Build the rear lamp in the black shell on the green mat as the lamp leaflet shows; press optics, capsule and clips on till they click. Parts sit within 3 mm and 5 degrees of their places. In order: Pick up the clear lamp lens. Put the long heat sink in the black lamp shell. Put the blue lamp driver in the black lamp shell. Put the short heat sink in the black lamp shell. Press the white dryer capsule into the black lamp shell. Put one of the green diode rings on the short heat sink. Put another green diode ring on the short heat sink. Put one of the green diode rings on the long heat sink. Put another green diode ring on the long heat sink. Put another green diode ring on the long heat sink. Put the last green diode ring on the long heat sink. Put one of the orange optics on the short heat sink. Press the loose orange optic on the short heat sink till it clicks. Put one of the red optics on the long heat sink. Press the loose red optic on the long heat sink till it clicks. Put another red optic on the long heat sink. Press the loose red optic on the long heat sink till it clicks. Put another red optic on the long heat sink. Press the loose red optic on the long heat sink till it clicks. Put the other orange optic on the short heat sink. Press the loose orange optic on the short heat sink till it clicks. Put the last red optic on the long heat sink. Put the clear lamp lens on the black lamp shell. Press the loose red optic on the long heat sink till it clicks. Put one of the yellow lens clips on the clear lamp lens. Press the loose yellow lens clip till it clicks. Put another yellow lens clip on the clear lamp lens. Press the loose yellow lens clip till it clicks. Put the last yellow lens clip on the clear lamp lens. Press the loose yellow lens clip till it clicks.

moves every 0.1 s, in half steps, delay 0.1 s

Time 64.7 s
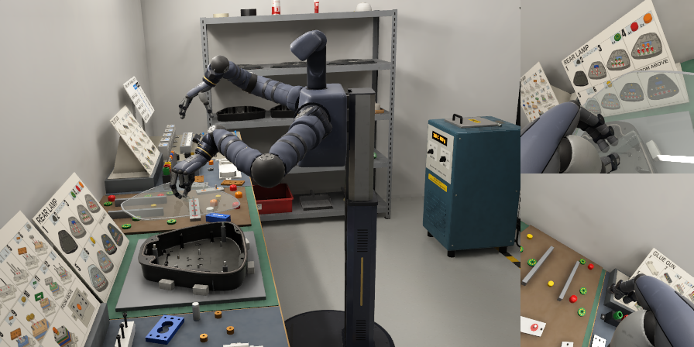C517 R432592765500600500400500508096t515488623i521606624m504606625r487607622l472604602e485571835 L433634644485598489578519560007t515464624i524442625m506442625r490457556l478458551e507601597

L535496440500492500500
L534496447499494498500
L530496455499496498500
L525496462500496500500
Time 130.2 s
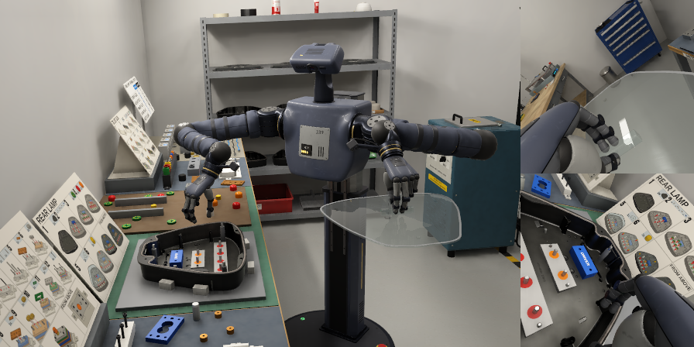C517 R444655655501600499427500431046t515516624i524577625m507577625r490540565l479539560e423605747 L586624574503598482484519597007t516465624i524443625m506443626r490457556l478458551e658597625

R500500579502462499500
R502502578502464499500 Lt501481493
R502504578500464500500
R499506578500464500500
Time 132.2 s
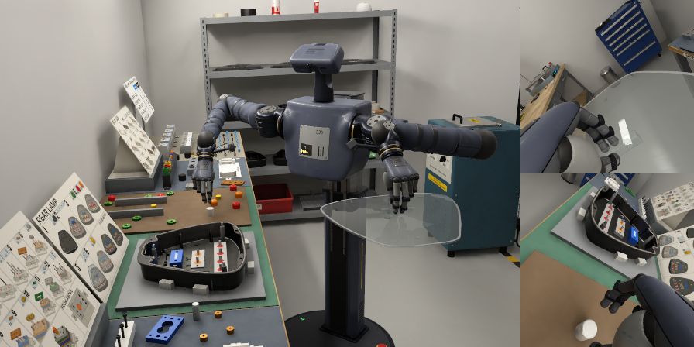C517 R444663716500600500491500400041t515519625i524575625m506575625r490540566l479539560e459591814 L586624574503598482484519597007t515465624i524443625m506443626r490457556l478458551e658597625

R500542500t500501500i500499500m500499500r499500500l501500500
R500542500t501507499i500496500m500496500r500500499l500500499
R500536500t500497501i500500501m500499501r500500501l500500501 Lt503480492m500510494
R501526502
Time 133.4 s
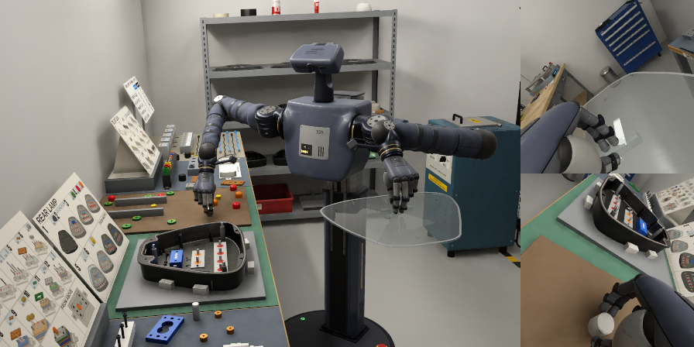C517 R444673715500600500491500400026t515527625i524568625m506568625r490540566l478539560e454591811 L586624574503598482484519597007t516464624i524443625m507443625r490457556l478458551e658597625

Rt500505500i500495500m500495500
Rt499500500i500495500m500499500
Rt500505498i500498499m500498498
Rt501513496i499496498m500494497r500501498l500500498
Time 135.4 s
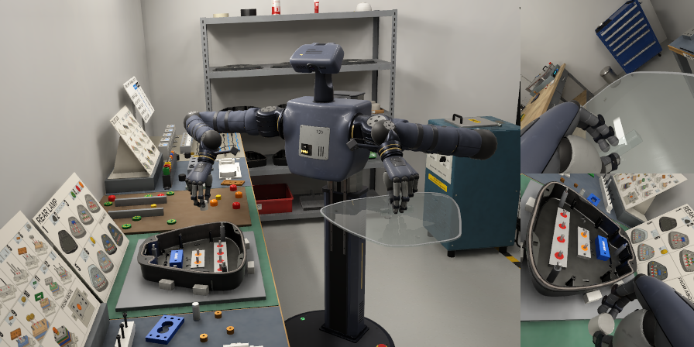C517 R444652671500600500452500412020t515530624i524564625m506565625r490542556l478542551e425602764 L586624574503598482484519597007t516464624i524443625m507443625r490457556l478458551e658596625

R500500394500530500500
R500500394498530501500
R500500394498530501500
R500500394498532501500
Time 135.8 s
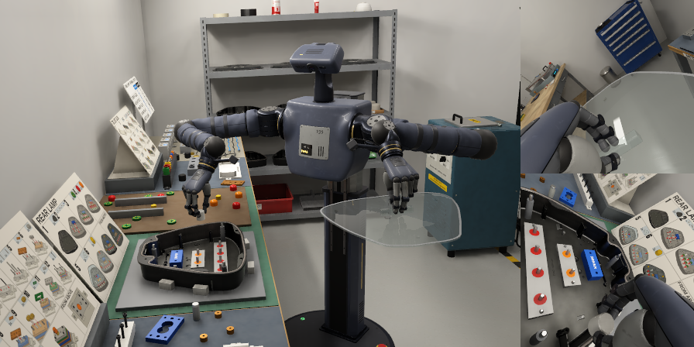C517 R444652644501600500431501427020t515530624i524564625m506565625r490543556l478542551e424605735 L586624574503598482484519597007t516464624i524443625m507443625r490457556l478458551e658596625

R500498394498532501500e529500377
R500498394498530501500e537494384
R499498395500530500500
R499500395500530500500
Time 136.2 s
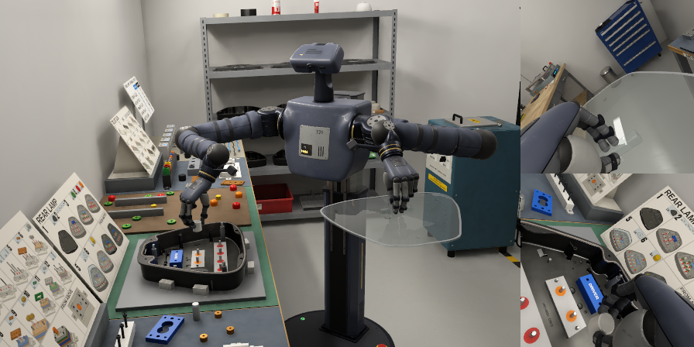C517 R444652624500600500418500443020t515530624i524564625m506565625r490543556l478542551e432605709 L586624574503598482484519597007t516464624i524443625m507443625r490457556l478458551e658597625

R499502395498526501500
R499506395498516501500
R498518403498508501500
R498534422
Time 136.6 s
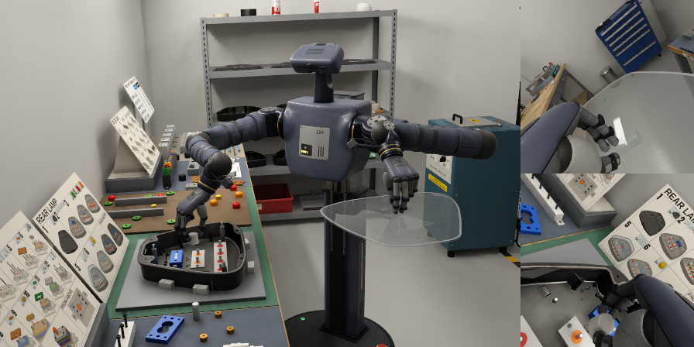C517 R444653601501600501410501457020t515530624i524564625m506565625r490543556l478542551e447606688 L586624574503598482484519597007t516464624i524443625m507443625r490457556l478458551e658597625

R498544449
R496544474
R495534491
R499516498
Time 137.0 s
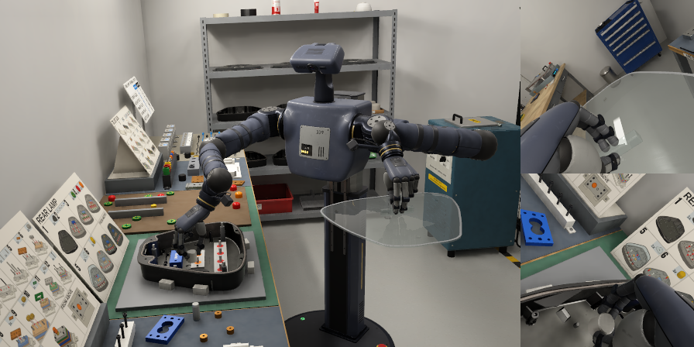C517 R444662591500600501409501458020t515530624i524564625m506565625r490543556l478542551e455610682 L586624574503598482484519597007t516464624i524443625m507443625r490457556l478458551e658597625

R498504501
hold
hold
R504512489
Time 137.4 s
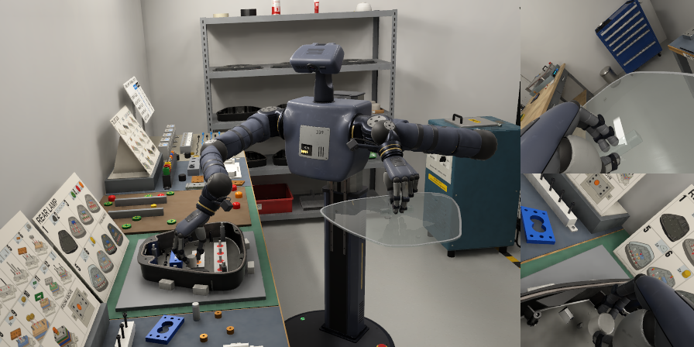C517 R444663590500600500409500457020t515530624i524564625m506565625r490543556l478542551e455610682 L586624574503598482484519597007t516464624i524443625m507443625r490457556l478458551e658597625

R509524479
R508524482e527504482
R502516493e512502492
R500512500e505504496 Lm499509496
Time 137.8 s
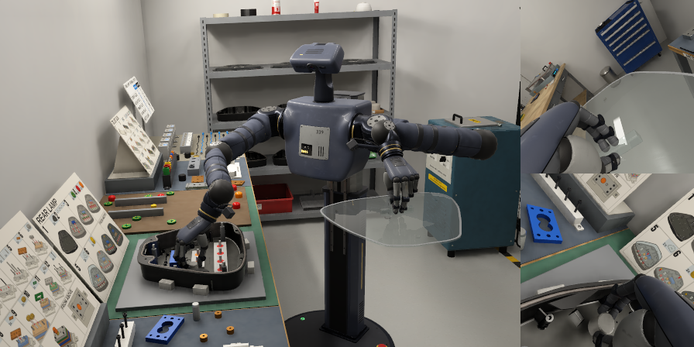C517 R445668587500600500409500457020t515530624i524564625m506565625r490543556l478542551e460611679 L586624574503598482484519597007t516464624i524443625m507443625r490457556l478458551e658596625

R500512503
R500512503
R498512501
R498514501
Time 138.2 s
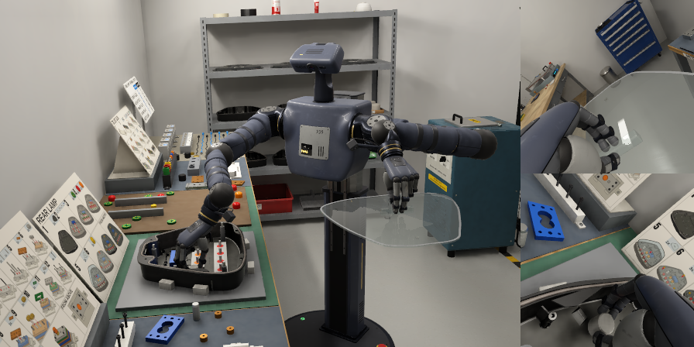C517 R445671587500600500410500457020t515529624i524564625m506565625r490543556l478542551e460613679 L586624574503598482484519597007t516464624i524443625m507442626r490457556l478458551e658596625

R498512501
R498508501
hold
hold
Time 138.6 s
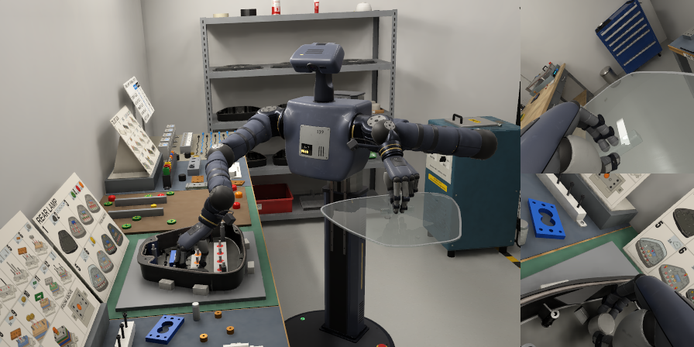C517 R445672587500600500410500457020t515529624i524564625m506565625r490543556l478542551e461613679 L586624574503598482484519597007t516464624i524443625m507442626r490457556l478458551e658596625

hold
Rt503528489i497486496m500486494l501499500
R498506501t504534485i497483494m500483492
R498512501i497482494
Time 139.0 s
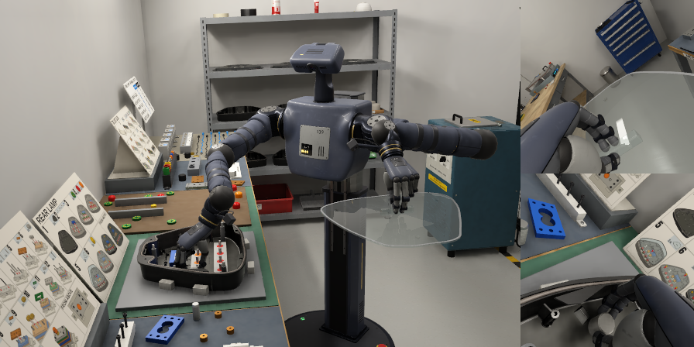C517 R445672587500600500410500457019t516530624i523564625m507564625r490543556l478542551e461614679 L586624574503598482484519597007t516464624i524442625m507442626r490457556l478458551e658596625

R498520504t504535485
R500528503
R498534501
R498538501
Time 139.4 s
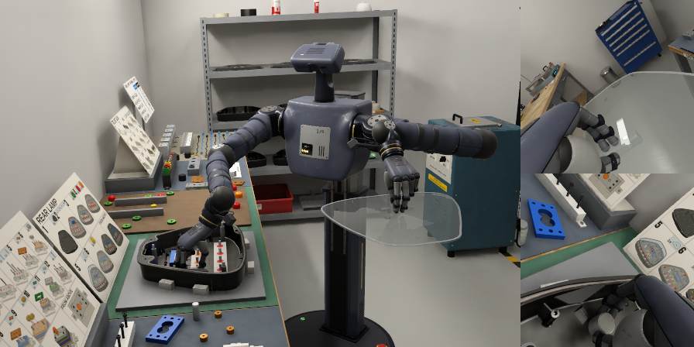C517 R445672587499600499410499457019t516530624i523564625m507564624r490543556l478541551e461614678 L586624575503598481484519597007t516464624i524442625m507442626r490457556l478458551e658596625

R497542503
hold
R498542504
hold
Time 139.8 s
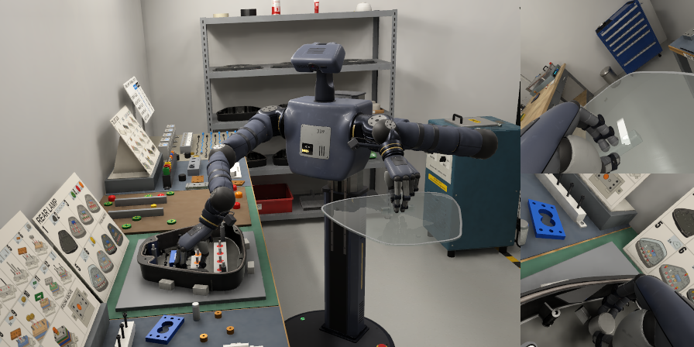C517 R445672587499600498410498457019t516530624i523564625m507564624r490543556l478541551e461614678 L586624575503598481484519597007t516464624i524442625m507442626r490457556l478458551e658596625

hold
R497520503
R497504503
R497498503
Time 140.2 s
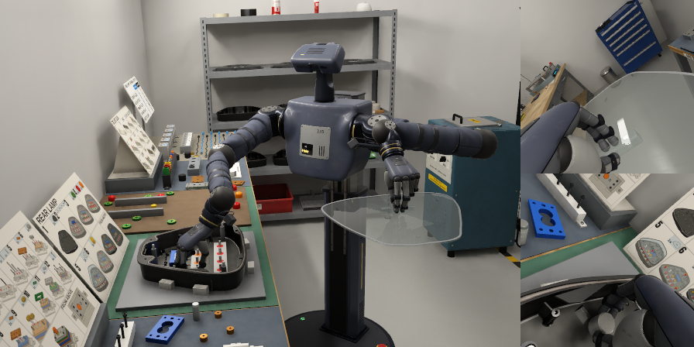C517 R445672587500600499410500457019t516530624i524564625m507564625r490543556l478541551e461614679 L586624574503598482484519597007t516464624i524442625m507442626r490457556l478458551e658597625

R498494504
hold
R498496501
hold
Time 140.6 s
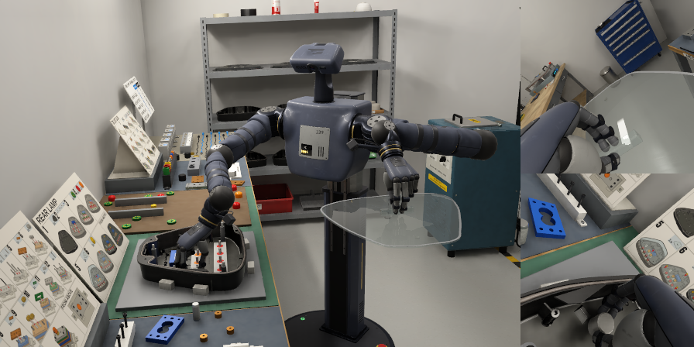C517 R445672587500600500410500457019t516530624i524564625m507565625r490543556l478541551e461614679 L586624574503598482484519597007t516464624i524442625m507442626r490457556l478458551e658597625

hold
R498498501t502527490i498487496m498487495 Lt504480492m499510495
R500500503t501510498i499496499m499496499
Rt500499500i500501500m501501500
Rt500498500i500502500m501502500
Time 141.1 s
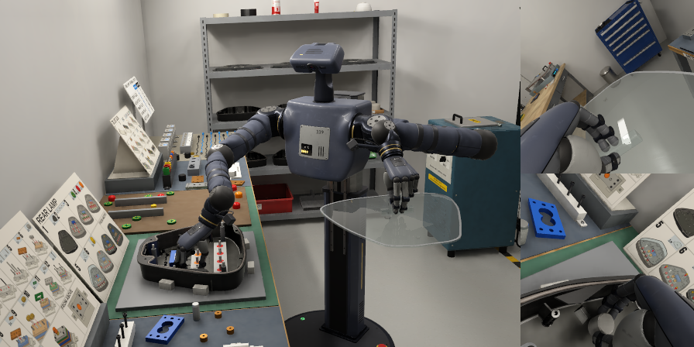C517 R445672587500600500410500457022t516528625i524565625m507566625r490543556l478541551e461614679 L586624574503598482484519597007t516464624i524442625m507442625r490457556l478458551e658596625

Rt500497500i500503500m501503500
R498496501t500497500i500504500m500504500
R498474501t500494500i500506500m500507500r500500503l500500503
R498446501t500496500i500503500m499507500r500499504l500499503e487466503
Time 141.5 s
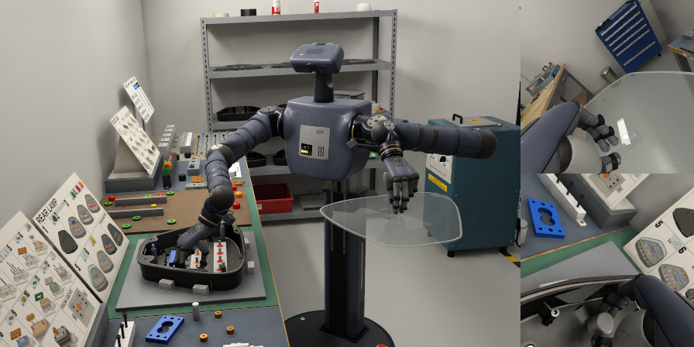C517 R445670587500600500409500458031t516524624i524570625m507570625r490542556l478541552e460613679 L586624574503598482484519597007t517464624i524442626m507443625r490457556l478458551e658596625

R500422503m499503500r500498507l501498506
R499412508m499499500r500499504l500499504
R498422534r500500504 Lt502481493
R494446563r500500502l500500502
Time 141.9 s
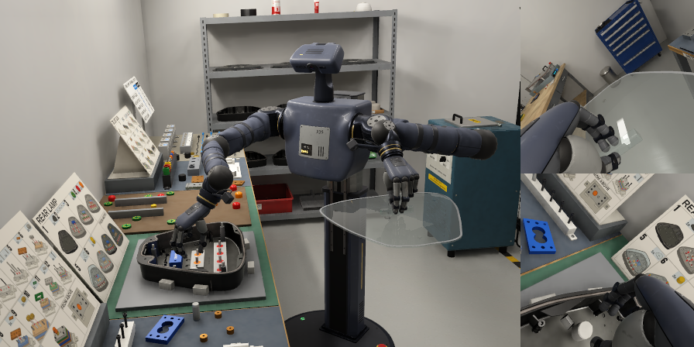C517 R445653590500600500410500457035t515522624i524571625m506572625r490541563l478540557e454604682 L586624574503598482484519597007t517464624i524442626m507443625r490457556l478458551e658596625

R492472573m500499500r500500502
R493490562r500500502
R497498537l501500501
Rr500499501
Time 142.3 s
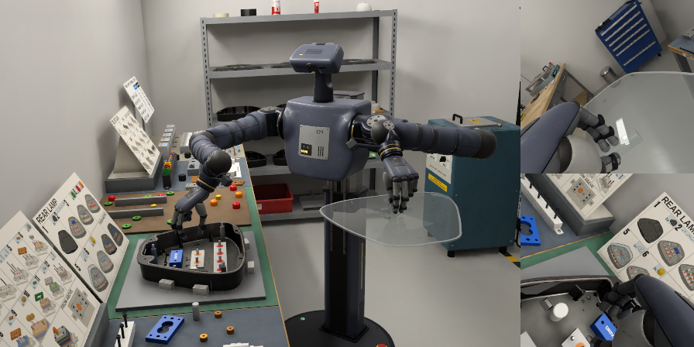C517 R443649602500600499409500457034t515522624i524571625m506571625r490541565l478540559e444604691 L585624574503598482484519597007t516464624i524442626m507443625r490457556l478458551e658596625

hold
hold
hold
Rt499497501i499505501m500496498
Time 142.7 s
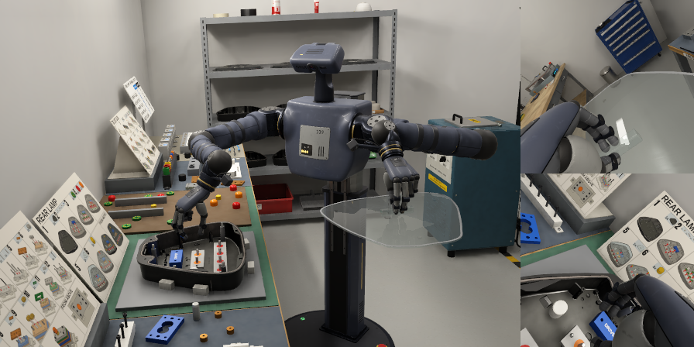C517 R444649602500600500410500457034t515522624i524571625m506571625r490540566l479540559e444604691 L586624574503598482484519597007t516464624i524442626m507443625r490457556l478458551e658596625

Rt499486502i497516502m499483487
Rt500475500i496527500m499474469
Rt500472498i494527497m500478461
Rt500479497i494517496m501491469
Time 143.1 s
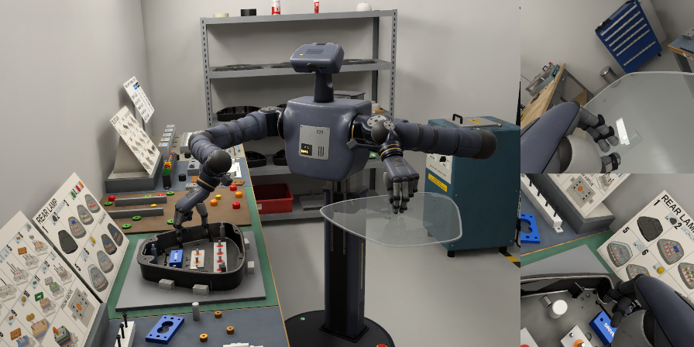C517 R444649602500600500410500457058t515498625i519598626m505545594r490540566l479540559e444604691 L586624574503598482484519597007t516464624i524442626m507443625r490457556l478458551e658596625

Rm501499481
Rm501500491
Rm500500496
Ri500501500
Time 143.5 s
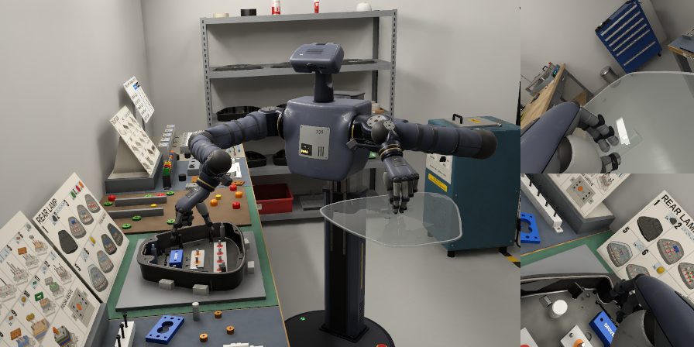C517 R444649602500600500410500457072t515488623i515606623m506544575r490540566l479540559e444604691 L586624574503598482484519597007t516464624i524442626m507443625r490457556l478458551e658596625

hold
hold
R484500519t500510502i500488502
R470500539t501516501i500482499e469496537 Lt501480492i498510496m499509496
R453502559t500515498i500484496e456496556
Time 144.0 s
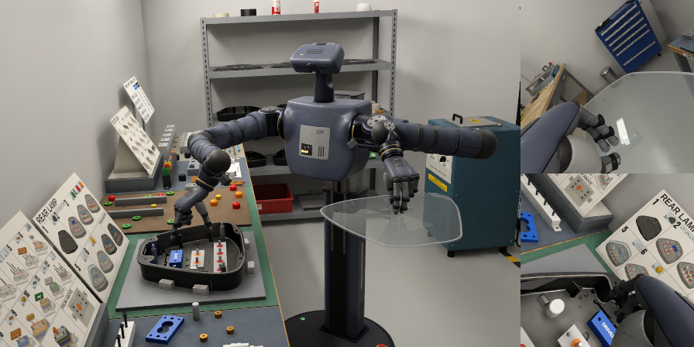C517 R440649607500600500410500457052t515500625i515590624m506544575r490540566l479540559e441604695 L586624574503598482484519597007t516464624i524442626m507442626r490457556l478458551e658596625

R444502570t500511494i500487487e452500570
R436502579t500510487i501489485e452504582
R432502583t501510485i501492488e454502590
R432504586t500505491i500497495e460502591
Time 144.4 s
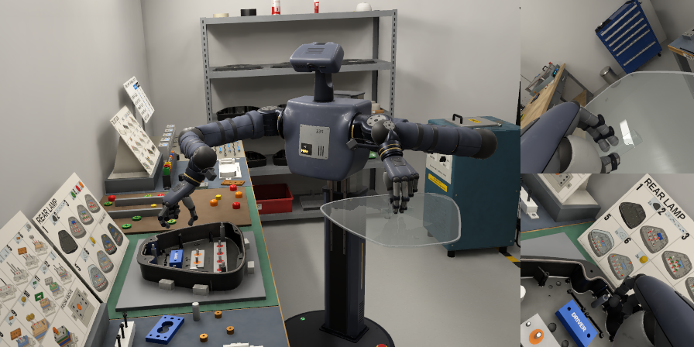C517 R428650622500600500410500457033t516513612i516577609m506544575r490540566l479540559e430604712 L586624574503598482484519597007t515464624i524442625m507442626r490457556l478458551e658596625

R432502586t500503496i500502500e467498590
R432502586t500505498i500497499m500500499r500500499
R429502586t500503498i500499500m500500499r500501500
R429504586t500504499i501495498
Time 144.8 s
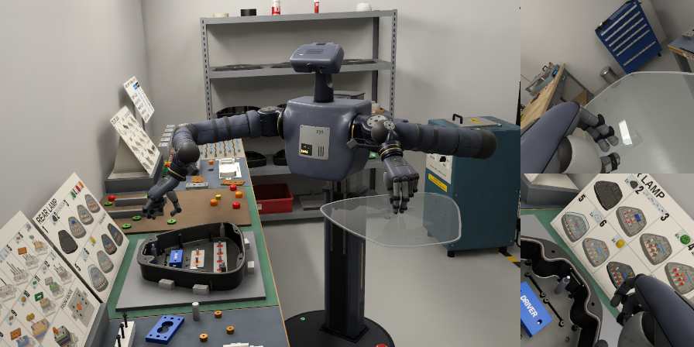C517 R412650640500600500410500457027t516518607i516575607m506544574r490540565l479540559e424604732 L586624574503598482484519597007t515464624i524442625m507442626r490457556l478458551e658596625

R432504586t500500499i500501500m500500501r500500501
R432504586e495492586
R432502586e500486582
R432500586
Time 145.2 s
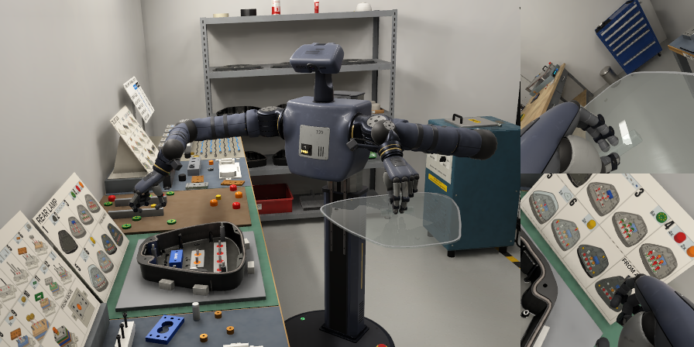C517 R395651661500600500410500457027t516518606i516576607m506544575r490540566l479540559e423603751 L586624574503598482484519597007t515464624i524442625m507442626r490457556l478458551e658597625

R432502586l500499500
R429504586
R429504586
R432508586
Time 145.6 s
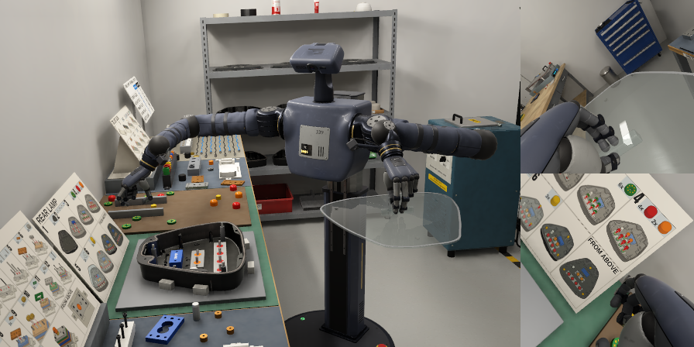C517 R382652677500600500410500457027t516518606i516576607m506544575r490540566l478539559e425602766 L586624574503598482484519597007t516464624i524442625m507442626r490457556l478458551e658597625

R436514582
R446532568
R458550552
R475554529
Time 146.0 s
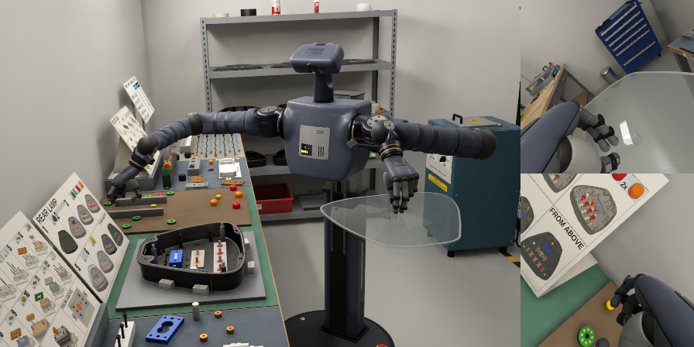C517 R369660692500600500410500457027t516518606i516576607m506544575r490540566l478539559e428603775 L586624574503598482484519597007t516464624i524442625m507442626r490457556l478458551e658597625

R489546512
R498528504
hold
hold
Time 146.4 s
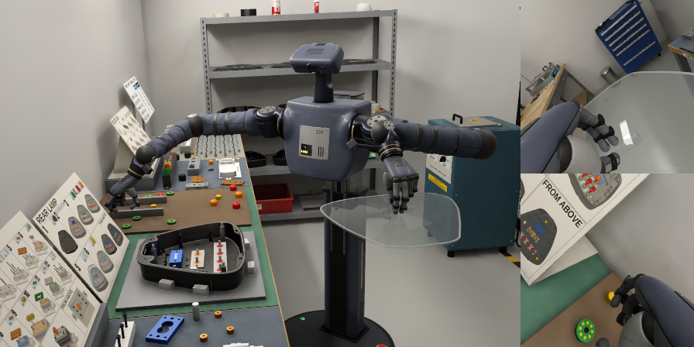C517 R369665693500600500410500457027t516518606i516576607m506544575r490540566l478539559e428604775 L586624574503598482484519597007t516464624i524442625m507442626r490457556l478458551e658597625

Lt503481493m499510495
R500502500
R500522500
R502544499
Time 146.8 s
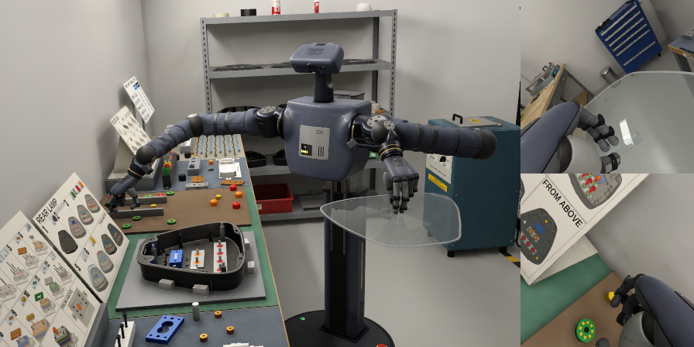C517 R369667693500600500410500457027t516518606i516576607m506544575r490540566l478539559e428604775 L586624574503598482484519597007t516464624i524442625m507442626r490457556l478458551e658597625

R502556499e498504491
R500558500e497508487
R500548500
R501538502
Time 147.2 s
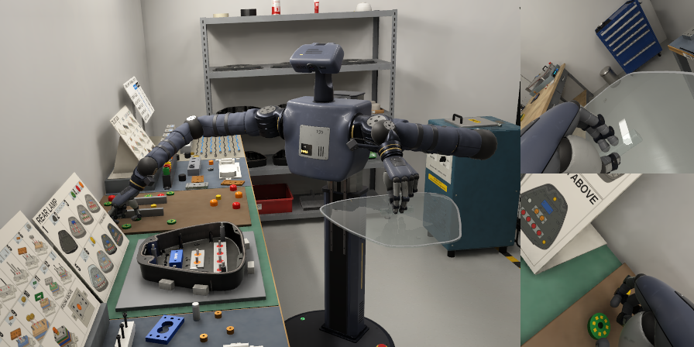C517 R369679693500600500410500457027t516518606i516576607m506544575r490540566l478539559e427607772 L586624574503598482484519597007t516464624i524442625m507442626r490457556l478458551e658596625

R501518502
hold
hold
hold
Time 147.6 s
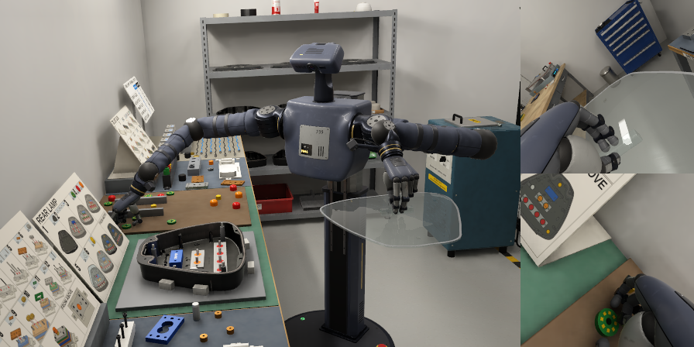C517 R369681693500600500410500457027t516518606i516576607m506544575r490540566l478539559e427607772 L586624574503598482484519597007t516464624i524442625m507442626r490457556l478458551e658596625

Rt501504500i501495500
hold
Rt501504500i501495500
Ri500495500
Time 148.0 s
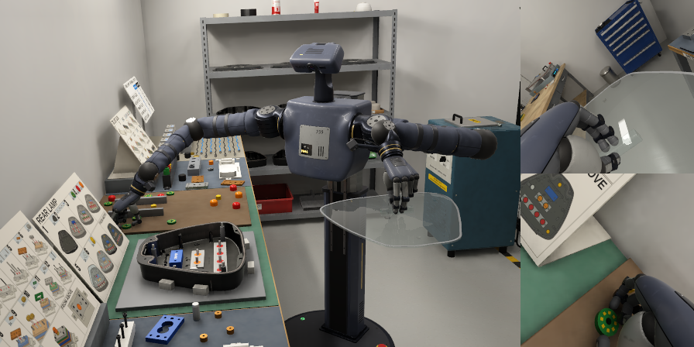C517 R369681693500600500410500457020t517522606i517571607m506544575r490540566l478539559e427607772 L586624574503598482484519597007t516464624i524442625m507442626r490457556l478458551e658596625

Ri500496500
Ri500496500
Rt499496500i500495500
Rt500501500i500499500m500500499r500500499
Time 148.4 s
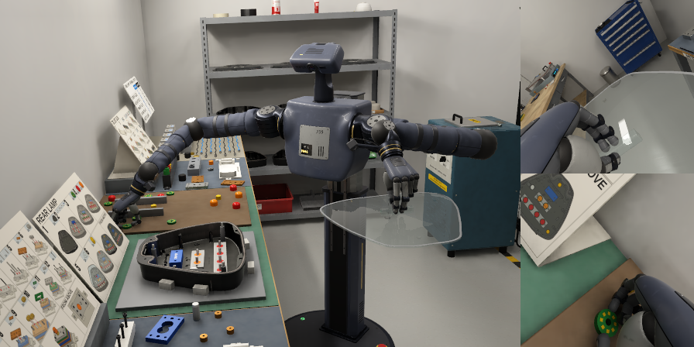C517 R369681693500600500410500457019t517521606i517567608m506544575r490540566l478539559e427607772 L586624574503598482484519597007t516464624i524442625m507442626r490457556l478458551e658596625

Rt500506499i500498499m500500497r500500498l501501499
Rt501509498i501495497r500500497l501500497
R498488501i501493497m500500497r500500497l501500497
R498468501t501508498i502492497m500500497r500500497l501500497
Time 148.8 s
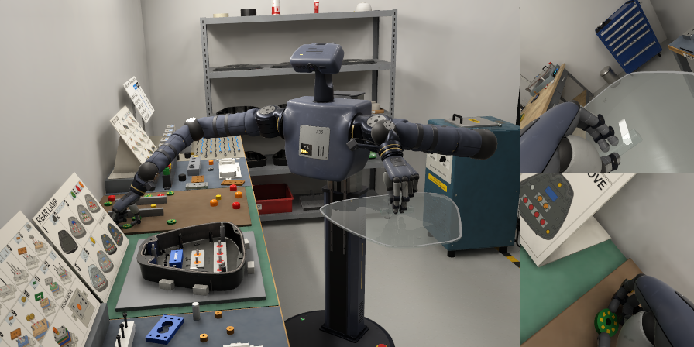C517 R369680693500600500409500457016t517524607i517566607m506544572r490540564l479539557e427607772 L586624574503598482484519597007t516464624i524442625m507442626r490457556l478458551e658596625

R505444496m500500497r500500497
R514424488m500500497r500500497l500500498
R528422471500498500500m500500497r500500497l500500498
R549436447500496500500
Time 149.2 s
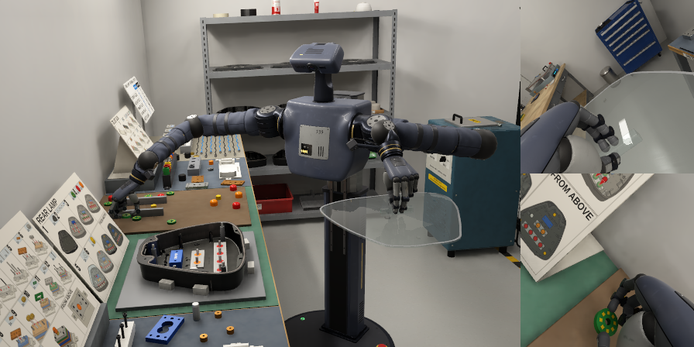C517 R372666690500600500410500457016t517525607i518567607m506544568r490540560l479539554e427604774 L586624574503598482484519597007t516464624i524442625m507442626r490457556l478458551e658596625

R565458428500494500500m500500497r500501497l500501498
R571480420502494499500e486500454
R574492417500494500500m500500497e486504444
R575498416500494500500e487508440
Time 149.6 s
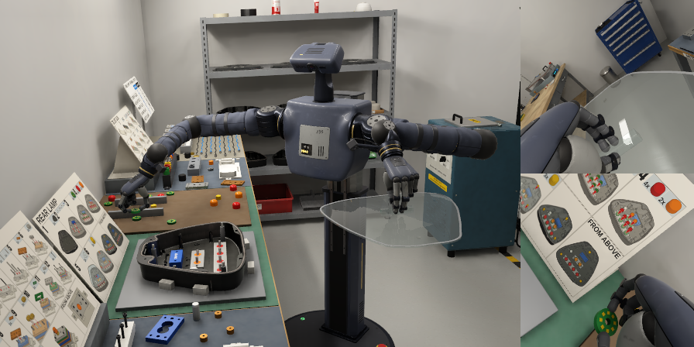C517 R387660673500600500412500453016t517525607i518567607m506544564r490541557l479540552e425604765 L586624574503598482484519597007t516464624i524442625m507442626r490457556l478458551e658596625

R574500417500494500500m500501498r500501499l500501499e489508435
R575500416499494498500e491506428
R575500416499494498500
R574500417500494500500r499501499l500501500
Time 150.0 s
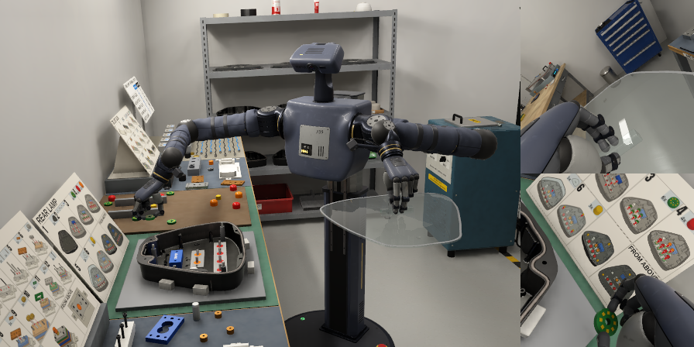C517 R403660655500600500414500449016t517525607i518567607m506545562r490541557l478541551e423606749 L586624574503598482484519597007t516464624i524442625m507442626r490457556l478458551e658597625

R574500417500494500500
R575500416500494500500
R574500417500494500500e514506409
R574500417500494500500e518498411
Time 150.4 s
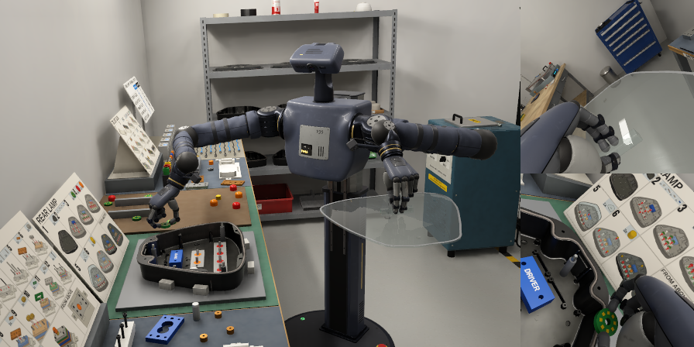C517 R420660637500600500416500446016t517525607i518567607m506545562r490542556l478542551e425609731 L586624574503598482484519597007t516464624i524442625m507442626r490457556l478458551e658596625

R574498417500494500500
R575500416500494500500
R569504421
R562512431 Lt501481492
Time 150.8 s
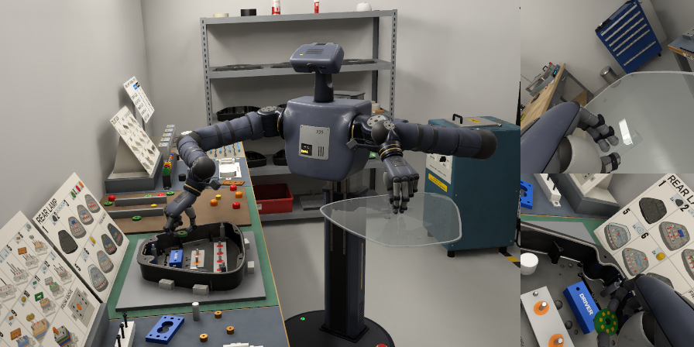C517 R436660619500600501418500442016t517525607i518567607m506545562r490542556l478542551e432610711 L586624574503598482484519597007t516464624i524442625m507442626r490457556l478458551e658596625

R549522447e534512441
R532530467e524510463
R515526484
hold
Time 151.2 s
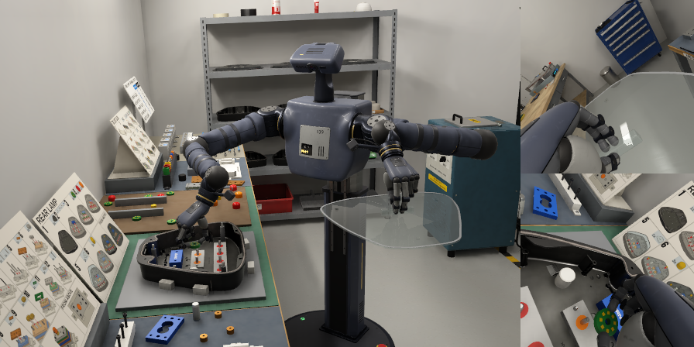C517 R443666610500600500418500442016t517525607i518567607m506545562r490542556l478542551e437612702 L586624574503598482484519597007t515464624i524442625m507442626r490457556l478458551e658596625

hold
hold
hold
R502512490
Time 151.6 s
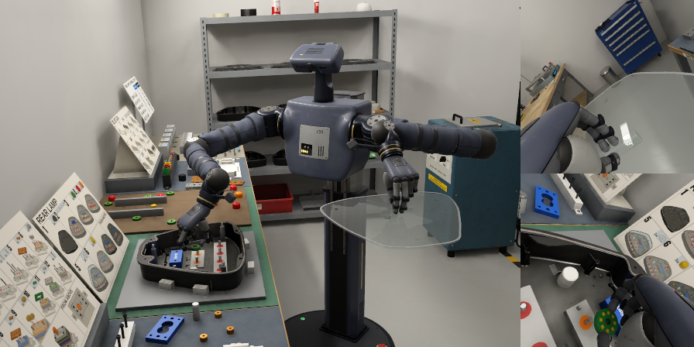C517 R443666610500600500418500442016t517525607i518567607m506545562r490542556l478542551e437612702 L586624574503598482484519597007t515464624i524442625m507442626r490457556l478458551e658596625

R506522482
R507524486
R503516495
R498512501
